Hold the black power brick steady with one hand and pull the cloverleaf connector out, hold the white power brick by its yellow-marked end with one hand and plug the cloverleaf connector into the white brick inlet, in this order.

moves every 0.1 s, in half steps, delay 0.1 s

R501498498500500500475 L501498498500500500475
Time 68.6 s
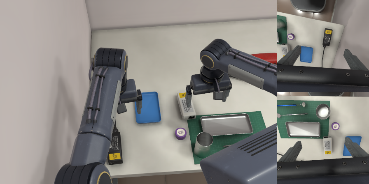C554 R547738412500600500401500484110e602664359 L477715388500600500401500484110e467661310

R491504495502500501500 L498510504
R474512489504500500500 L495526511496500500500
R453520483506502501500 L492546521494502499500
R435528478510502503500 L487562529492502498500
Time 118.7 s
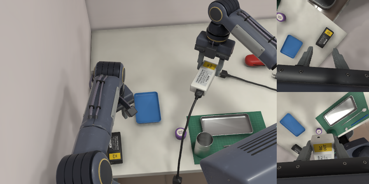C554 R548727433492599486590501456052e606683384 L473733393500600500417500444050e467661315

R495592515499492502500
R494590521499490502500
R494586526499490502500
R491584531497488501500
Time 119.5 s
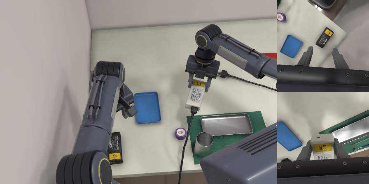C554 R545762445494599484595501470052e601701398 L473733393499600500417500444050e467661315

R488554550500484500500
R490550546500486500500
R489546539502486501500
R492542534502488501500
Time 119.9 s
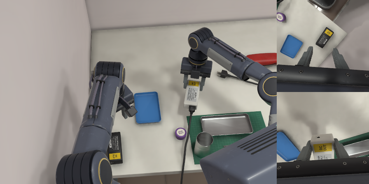C554 R542775456496599484598501481052e591713404 L473733393499600500417500444050e467661315

R493540528500490500500
R495538520499492502500
R495536513500494500500
R499532506500496500500
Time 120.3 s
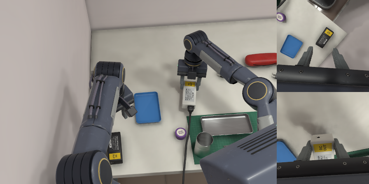C554 R541785462497599484599501489052e585721406 L473733393499600500417500444050e467661315

R499530502
R503524499
R501518498
hold
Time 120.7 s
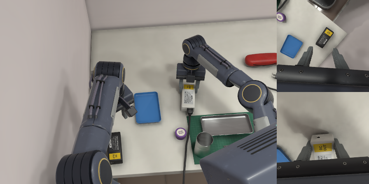C554 R541790463497599484599501489052e584724406 L473733393500600500417500444050e467661315

hold
R502498496500500500500
hold
hold
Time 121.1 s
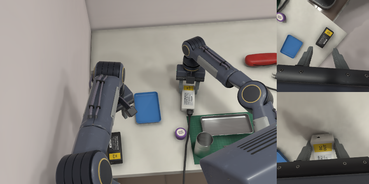C554 R540791463497599484599501490052e584724406 L473733393500600500417500444050e467661315

hold
R501500498500500500526
hold
hold
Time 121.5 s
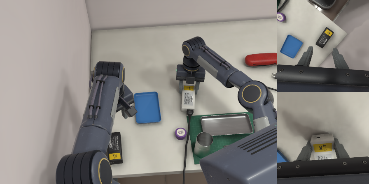C554 R541791463498599484599501489052e584724406 L473733393500600500417500444050e467661315

hold
hold
hold
R502496496
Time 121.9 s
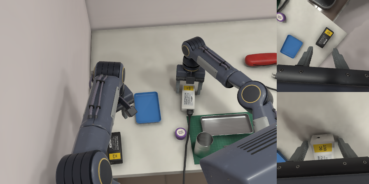C554 R541791463498599484599501489078e584724406 L473733393500600500417500444050e467661315

R502482496
R502464496
R501442489
R504426484
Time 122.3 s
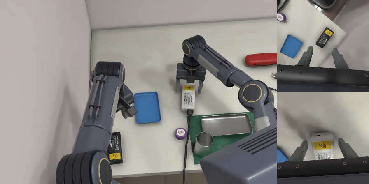C554 R541786462497599484599501490078e585720405 L473733393500600500417500444050e467661315

R506418476
R507414468
R508426466e527458487
R508442471
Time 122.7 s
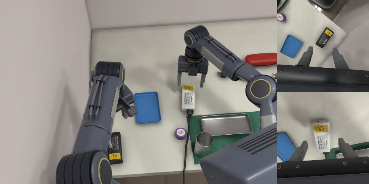C554 R541769457498599484599501490078e590709402 L473733393500600500417500444050e467661315

R505466480
hold
hold
hold
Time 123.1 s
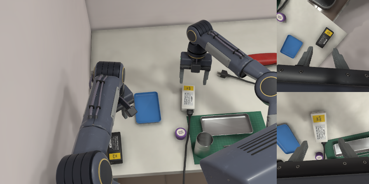C554 R542764454498599484599501489078e592707401 L473733393500600500417500444050e467661315

R501498498
hold
hold
hold
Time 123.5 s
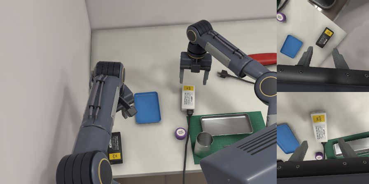C554 R542763454498599484599501490078e592707401 L473733393500600500417500444050e467661315

hold
hold
hold
hold
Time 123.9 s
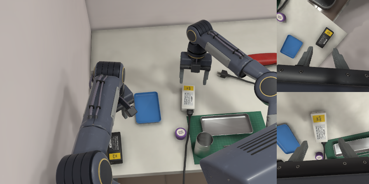C554 R542764454498599484599501490078e592707401 L473733393500600500417500444050e467661315

done
